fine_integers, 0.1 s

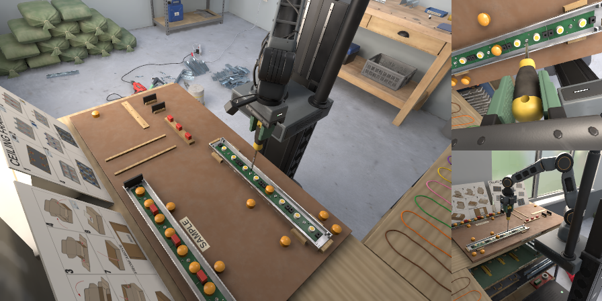R 395 248 219, 0 0 -100, -12 -99 0, 31. Base. Camera 850 581 680, -50 -50 -71, -77 64 9
39550,24769,21854,31354,-1881,37,3082,0,0,0

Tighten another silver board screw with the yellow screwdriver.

39606,24862,21845,30805,6165,38,2147,-1,0,2
